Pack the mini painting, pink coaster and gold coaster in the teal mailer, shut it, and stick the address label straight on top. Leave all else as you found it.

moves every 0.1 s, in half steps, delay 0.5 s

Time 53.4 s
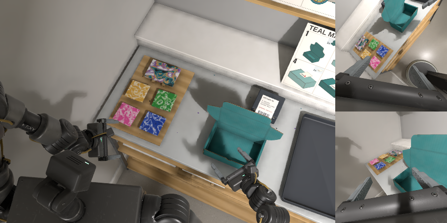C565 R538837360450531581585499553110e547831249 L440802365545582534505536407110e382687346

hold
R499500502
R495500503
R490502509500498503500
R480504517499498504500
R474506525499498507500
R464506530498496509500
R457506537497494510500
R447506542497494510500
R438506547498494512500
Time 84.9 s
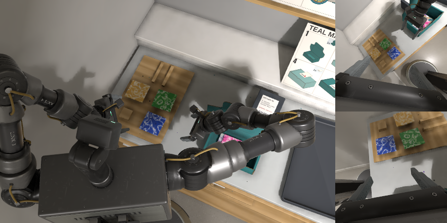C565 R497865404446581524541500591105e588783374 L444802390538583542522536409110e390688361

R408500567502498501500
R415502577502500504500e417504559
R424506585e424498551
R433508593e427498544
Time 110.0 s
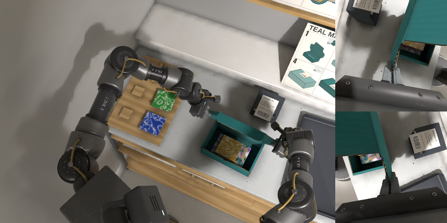C565 R590860381479592532554484583002e582774303 L527860416539592500464515408002e446763419

R492502494503538505500 L502502486498462493500e517508496
R493502496502536507500 L504502485497462495500
R491502498502536507500 L504502485497462495500
R490502497503538505500 L504502485497462495500
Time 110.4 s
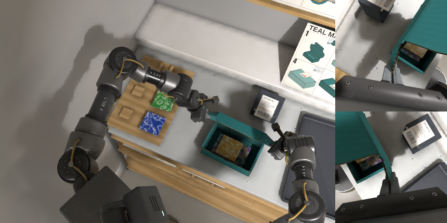C565 R589860380484591538572485567002e588775296 L526860413541591509490514402002e446765420

R488502498503538505500 L504502485498462496500
R488502498503536505500 L504502485497462495500
R489502501502536507500 L506502487497462495500
R489502501503536505500 L507502488498462496500
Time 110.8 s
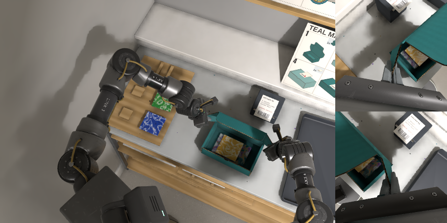C565 R587861378492590543589487543002e592779289 L526861410540589520521512403002e450766418

R487502503503536505500 L509502489498460496500
R487502503506536505500 L510502488499462494500
R487504503506536505500 L509504486501462493500
R487504503509536505500 L509504486502462491500
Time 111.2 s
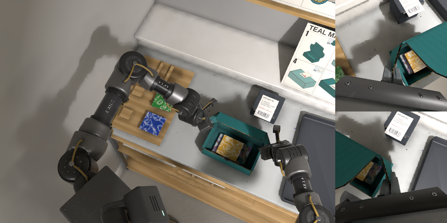C565 R585861378499589546597490521002e593781288 L527861408538588528544509411002e455768416

R487506503510536503500 L509506486505464491500e554508469
R486506501513534503500 L510506485506464489500e556508464
R486508501516532503500 L508508484507464488500e560504456
R486510498519530503500 L508510484512466486500e566502448
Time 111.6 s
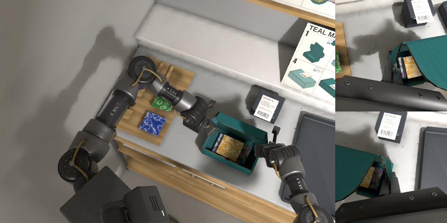C565 R583861378508588547600493495002e592784288 L529861405532588536567506426002e464769412

R487514497523524498500 L506514484517474486500e569504443
R488518493528516495500 L500518484523484485500e568510434
R489520491532508490500 L497522485528492485500e571518421
R492522488530502489500 L494522485530496486500e568528418
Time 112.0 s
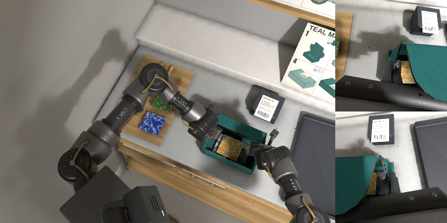C565 R580862379520584551594497467002e591789288 L530862402527584548586502449002e477771403

R493520489525498489500 L496520486525500489500e558524421
R496516492518498491500 L496514492519500493500e547516427
L498508496e526504456
L498504499503500500500
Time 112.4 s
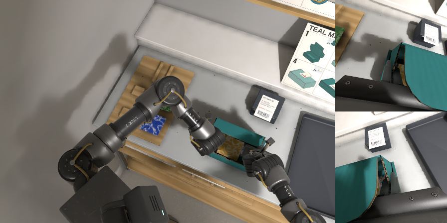C565 R578865378530574560588502453002e591795285 L531865400526575561593497463002e487772394

R497504500
hold
hold
R497502500499498502522
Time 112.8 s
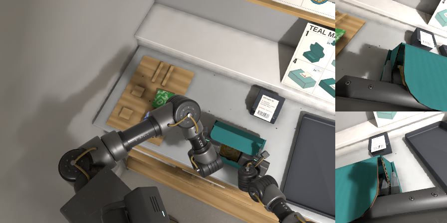C565 R577868376537558572588504453002e593800278 L531868397532559574593496463002e500777377

hold
hold
hold
R498500493496496502500
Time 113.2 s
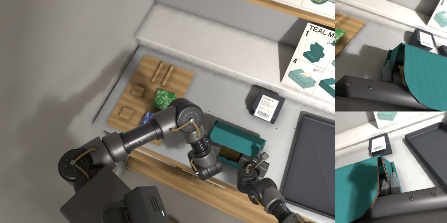C565 R577868376537558573588504453002e593800278 L530868397532559574593496463002e500777376

R494498482490490502500
R490494468483480504500
R488494459478474508500
R484480453478472508500
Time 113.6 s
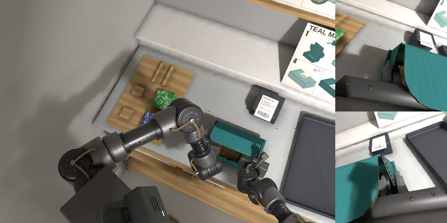C565 R576869376536559573588504453024e593800278 L530868397532559574593496463002e500777376

R482458446479474506500
R483432442485478503500
R483412442492484501500e525418466
R476406460496488499500
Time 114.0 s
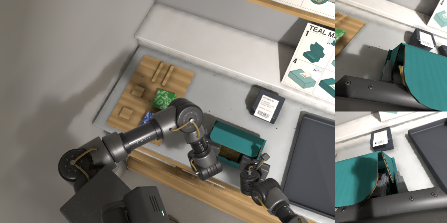C565 R574868370525567570593503464024e596796274 L530868397532559574593496463002e500777376

R464408491498488499500
R453426531500488497500
R447450570500490497500
R447482586498492499500
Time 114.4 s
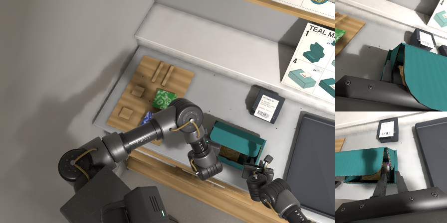C565 R571858360514574566597502477024e600788269 L530868397532559574593496463002e500777376

R456506581
R469524560e469512560
R480532540
R488526524
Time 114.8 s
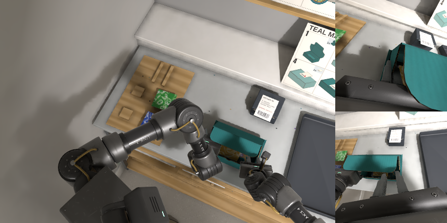C565 R564841360509574567599501485024e602773270 L530868397532559574593496463002e500777376

R495514512
hold
hold
R499506502500498500500 L503500500498500499528
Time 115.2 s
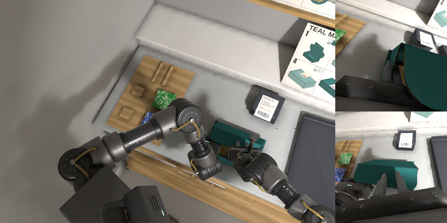C565 R556843375508574566599500488024e594773286 L530868397532559574593496463002e500777376

L501500498497502500500
R500508500 L496498492495508503500
R500508500 L492496485491516505500
R500510500 L485496477486524507500
L481496473484530510500
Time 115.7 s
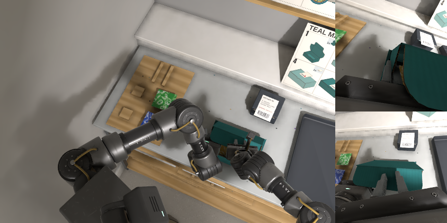C565 R555845377508574567599500487024e592775289 L530868397532558575593497463002e500777376

R502508501 L477496471483534512500
R502506501 L473494473483534512500e443470575
L456488490488534511500e415486596
R500504500 L440482513492532509500e383496616
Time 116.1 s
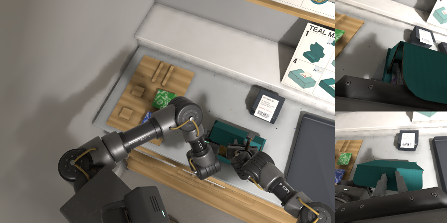C565 R555846377508574567599500488024e592775289 L530868395534561571591497458030e499775378

R500508497 L441480539498532509500e355490618
R497510495 L453478560501532508500
R496514489 L489480576502532507500e327492595
R494518485 L526484587502532507500e339520569
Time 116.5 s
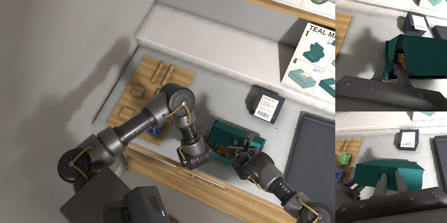C565 R555847378508574567599500488024e592776289 L525867390543571555580498440030e492768389

R494522482 L553488593503534505500e375532544
R494524482 L564488592503534505500e424524525
R494526482 L577492564503536505500e476520506
R494526482 L591496529504536508500
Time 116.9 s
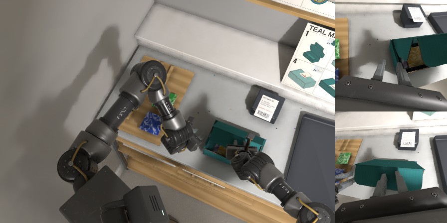C565 R554847377508574567599500488025e592776288 L515863396549575543564502424030e466766411

R494526485 L601502491504536508500
R496524486 L604506462504532508500
R496520489 L602508447502530507500
R496516492 L599508444503530505500
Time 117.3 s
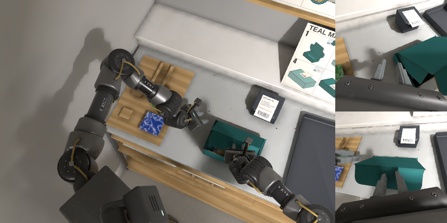C565 R553851374508574567599500488024e593780287 L523861414554577534546507411030e442769421

L592510446503530505500
L585512448503526505500
L571516452503522505500
L556518458502520504500e559506458
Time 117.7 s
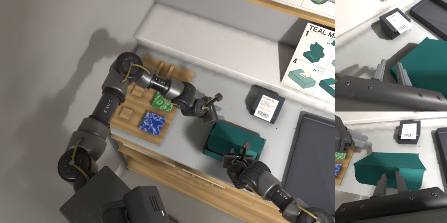C565 R552856371508574567599500488024e593784286 L544861413556580521520511403030e457772415

L533516470e536508473
R500500497 L511514483502504501500
R498496493 L496514492
R496492489 L497510495
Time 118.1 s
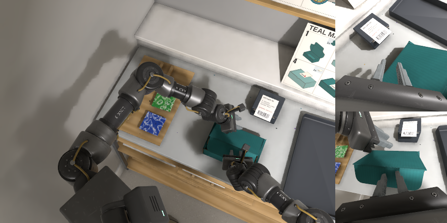C565 R551857371508574567599500488024e593785285 L561863403556582512502514401030e470774409

R493486484 L498506496
R491482477 L498506496
R491486477
R489496478
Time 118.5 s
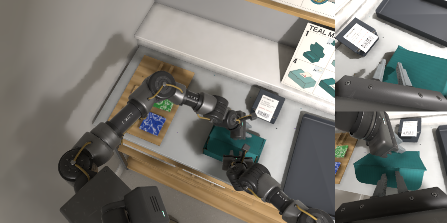C565 R551857370508574567599500488024e593785285 L569866396555583508493515401030e478776402

R493500486
hold
hold
R497514495 L498504499500502500500
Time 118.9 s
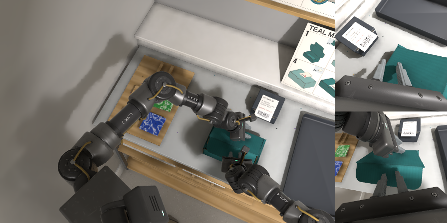C565 R550855367508574567599500488024e594783284 L568867396555583509493515401030e478776402

R495530491
R498542499e498528496
R505542512e493530499
R509540520 L500506497
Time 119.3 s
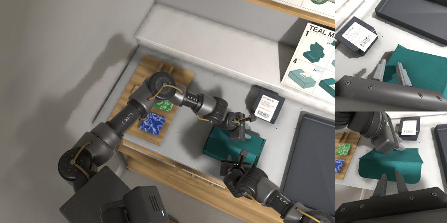C565 R549854364508574567599500488024e595783284 L568867396555583508493515401030e478776402

R511532525 L498508496
R512522526
R514516527 L498508496
R511518522 L497512495
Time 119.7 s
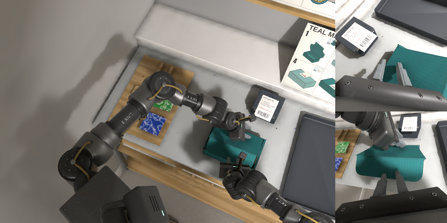C565 R548859363508574567599500488024e594786283 L568867396556583508492515401030e478776403

R505524512 L496516492
R502526504 L496518492
R500524500 L498518493
R498524496 L497518495
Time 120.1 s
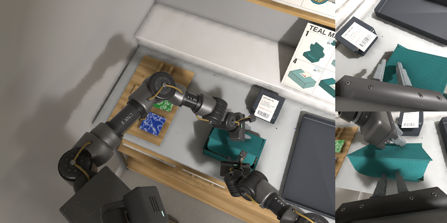C565 R550866368508574566599500488024e593792284 L568867396556583508492515401029e478777403

R497524495 L498518496
R498516496 L498516496
R498506499 L500516497
R498500496 L500516497
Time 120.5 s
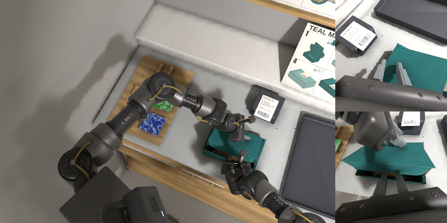C565 R551871370508574566599500488024e592795283 L568869395556582508492515401029e478778402

R496496492 L500518497
R493490486 L500524497
R491482480 L497528497
R486476467 L500526500
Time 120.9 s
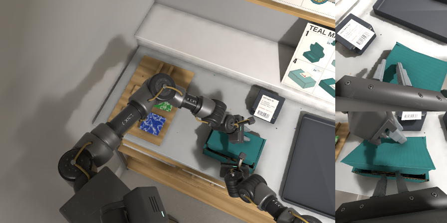C565 R550874368508574566599500488024e591798282 L567870394556582508492515401030e478779402

R482468459 L500518503
R482460462e510470498 L500516500
R487458469 L499514502
R493472484
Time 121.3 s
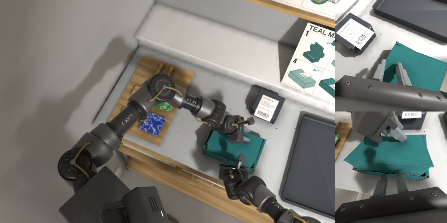C565 R549873365508574567599500488024e592797281 L567873394556583508492515401030e478781402

L499510502
L499488502
R502502501 L499468502
L502466501
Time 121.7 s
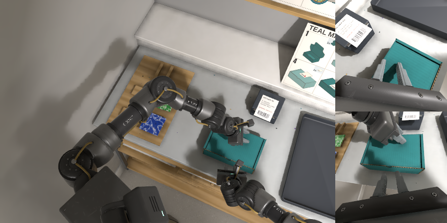C565 R545866358508574567599500488024e595792279 L567875394556583508492515401030e478782401

hold
L498496499
hold
hold
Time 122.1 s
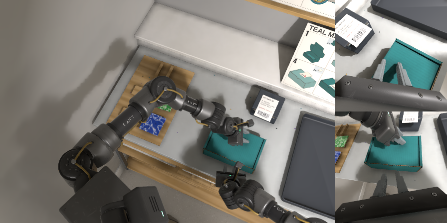C565 R545864356508574567599500488024e595791280 L567874394556583508492515401030e478780402

hold
R512494507504510508536 L496476499497504500470
R524486515507520516500 L486454501493508499500
R533482520511526522500 L460450511490510499500
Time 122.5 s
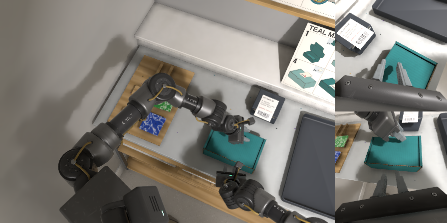C565 R545864356508574567599500488024e595791280 L567870394556583508492515401030e478778402

R535482524512528523500 L431466521490512499500
R535484529511530525500 L412478531490512499500e413472555
R533486532511530525500 L405490533488514498500e407480550
R530488533512530523500 L409494531488512498500e407488543
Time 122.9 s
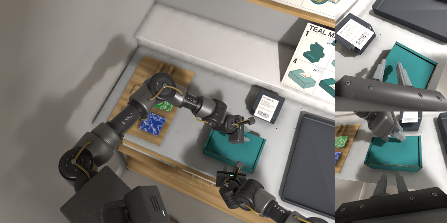C565 R546864357508574567599502486027e595791279 L567869394555583507491514401030e477777403

R532490534514532524500 L414498528490512499500
R530490536514530524500 L432496522492510501500
R530492536512530526500 L450498516494506501500
R528494539512530526500 L475498508
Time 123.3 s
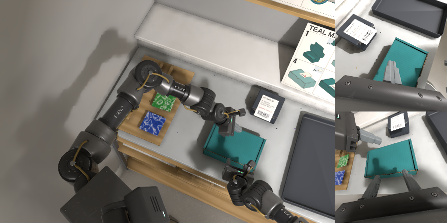C565 R553860362510570571593520468060e597793274 L555861397556583497484508402000e464771412

R525494539512530523500 L492500501499502502500
R525496539512530523500
R525496542514530524500e487516515
R524498540512530526500
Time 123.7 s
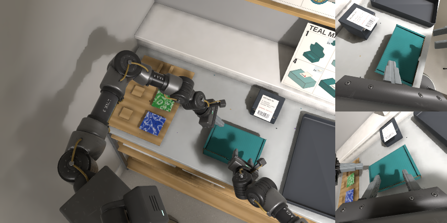C565 R560858370514566574577540450060e596797273 L537860404556582487475501403000e445769420

R521496544512530523500
R521498544512530523500
R521500544512530523500
R522498542512530526500
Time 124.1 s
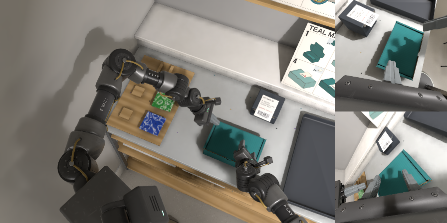C565 R565857378519562576556557440060e594801275 L535860404555582485474500403000e444768420

R522498542512530526500 L500500500
R524500543514530524500
R521500544512530523500
R521500544511530525500
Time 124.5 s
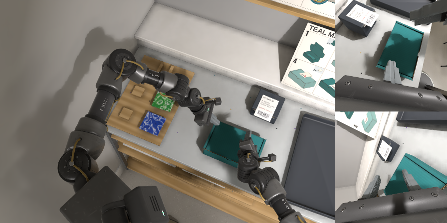C565 R569857386524560577535568436060e591804278 L535860404555582485474500403000e444768420

R523500545511530525500 L500500500
R523512548511528522500
R526522553510526519500
R524534546508516512500
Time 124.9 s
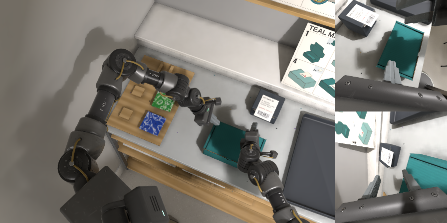C565 R575857396530558576505579438060e584810285 L535860404555582485474500403000e444768420

R519536534
R509524518
R503508505500500500500
R501500498
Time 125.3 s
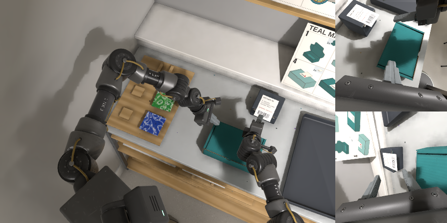C565 R579857404535558574482581445060e579813291 L535860404555582485474500403000e444769420

hold
hold
R506514515
R513528529
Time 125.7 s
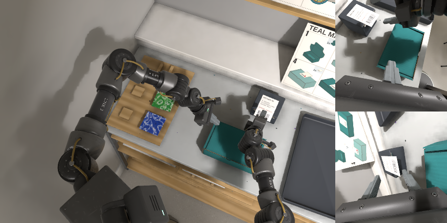C565 R582864412537557573474582449060e572814297 L535860404555582485474500403000e444769420

R516532534
R516528531
R514524530500502500500
R511520525
